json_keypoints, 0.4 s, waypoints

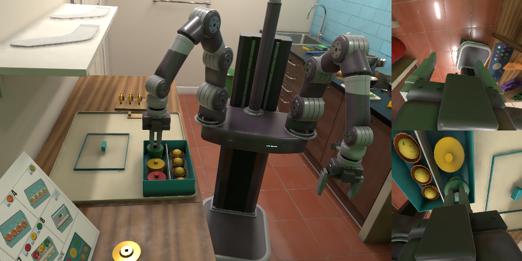R 289 -368 80, 2 -2 -100, 26 -96 3, 14. L 351 272 26, 0 0 -100, 0 -100 0, 94. Base. Camera 1191 -152 681, -86 -7 -50, -13 99 8
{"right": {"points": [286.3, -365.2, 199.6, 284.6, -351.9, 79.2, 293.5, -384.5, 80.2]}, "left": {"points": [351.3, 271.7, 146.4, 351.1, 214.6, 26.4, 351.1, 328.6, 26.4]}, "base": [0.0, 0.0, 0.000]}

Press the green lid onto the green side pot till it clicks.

{"right": {"points": [286.7, -365.7, 188.8, 284.5, -354.3, 68.5, 292.0, -381.7, 69.2]}, "left": {"points": [351.5, 271.5, 146.1, 351.3, 214.4, 26.2, 351.3, 328.4, 26.1]}, "base": [0.2, -0.2, 0.000]}
